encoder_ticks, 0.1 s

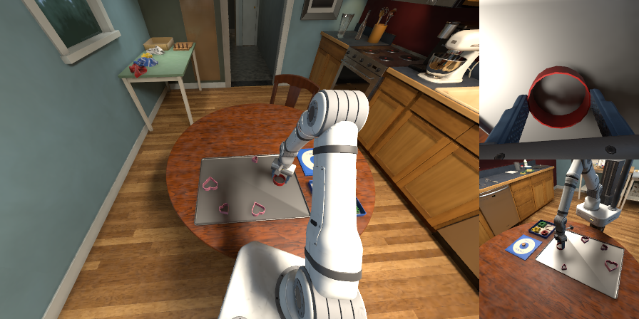R joints -15 44 109 -1 28 26, 551 133 785, 0 -1 -100, 18 98 -1, 67. Torso joints 488. Base. Camera -2 176 1517, 62 22 -75, 33 -94 0
1875,2549,3284,2042,2363,2346,67,488,0,0,2048

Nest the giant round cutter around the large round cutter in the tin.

1878,2514,3293,2043,2383,2348,63,488,0,0,2048
